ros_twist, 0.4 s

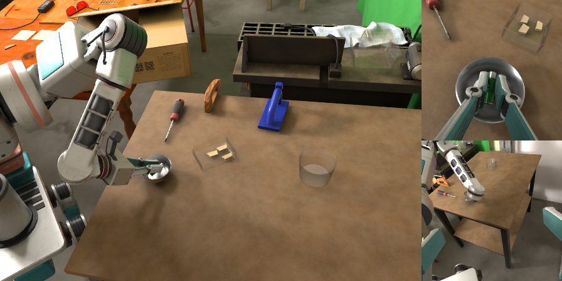R 388 -96 1275, 23 86 -46, 97 -24 5, 144. L 379 507 876, -11 76 -64, 99 14 0, 13. Camera 1114 321 1712, -62 33 -71, 54 84 -8

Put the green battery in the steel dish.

right_twist: {linear: {x: 0.000, y: 0.000, z: 0.000}, angular: {x: 0.00, y: 0.00, z: 0.00}}
right_gripper: {position: 0.144}
left_twist: {linear: {x: -0.001, y: 0.000, z: -0.002}, angular: {x: -0.01, y: -0.02, z: 0.00}}
left_gripper: {position: 0.023}
